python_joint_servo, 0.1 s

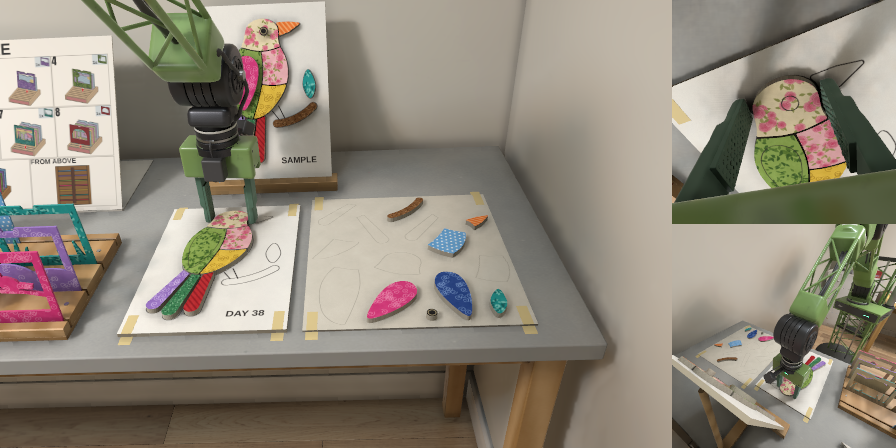R joints -14 58 76 0 46 -1, 1004 229 10, 0 0 -100, 24 -97 0, 62. Torso joints 628. Camera 358 -220 503, 77 31 -56, 35 -94 -4
arm.servo_j([-0.238, 1.005, 1.329, 0.003, 0.810, -0.010])
arm.gripper.move(0.062)
torso.move(0.628)

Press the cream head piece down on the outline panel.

arm.servo_j([-0.238, 1.001, 1.329, 0.003, 0.814, -0.010])
arm.gripper.move(0.072)
